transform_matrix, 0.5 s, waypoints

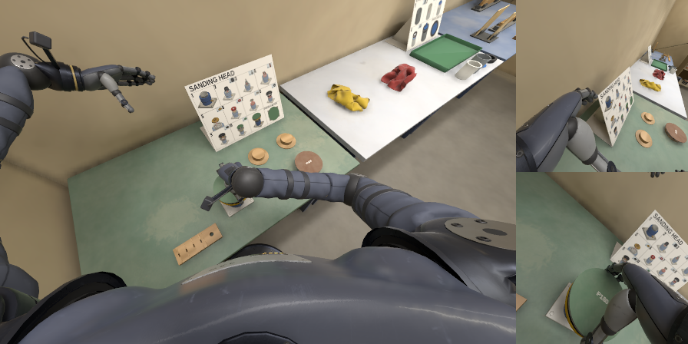R 375 49 138, 0 -1 -100, 89 45 0, 96, tips 15 -21 118, 21 114 119, 4 113 122, -13 109 121, -28 106 101. L 630 271 342, -19 -72 -66, -97 26 0, 96, tips 15 28 114, 21 -121 115, 4 -122 116, -12 -122 112, -28 -118 92. Base. Camera 115 -9 689, 48 -7 -87, -14 -99 0
right matrix: -0.451 0.893 -0.001 0.375 0.893 0.451 -0.007 0.049 -0.006 -0.004 -1.000 0.138; gripper: 0.096; thumb: 0.015 -0.021 0.118; index: 0.021 0.114 0.119; middle: 0.004 0.113 0.122; ring: -0.013 0.109 0.121; little: -0.028 0.106 0.101
left matrix: -0.168 -0.967 -0.194 0.630 -0.642 0.257 -0.722 0.271 0.748 0.003 -0.664 0.342; gripper: 0.096; thumb: 0.015 0.028 0.114; index: 0.021 -0.121 0.115; middle: 0.004 -0.122 0.116; ring: -0.012 -0.122 0.112; little: -0.028 -0.118 0.092
base: 0.000 0.000 0.000

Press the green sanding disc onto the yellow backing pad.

right matrix: -0.451 0.893 -0.001 0.375 0.893 0.451 -0.006 0.048 -0.005 -0.003 -1.000 0.121; thumb: 0.012 -0.011 0.121; index: 0.019 0.099 0.124; middle: 0.005 0.106 0.123; ring: -0.012 0.103 0.123; little: -0.028 0.106 0.102
left thumb: 0.016 0.027 0.114; index: 0.021 -0.122 0.114; little: -0.029 -0.118 0.092
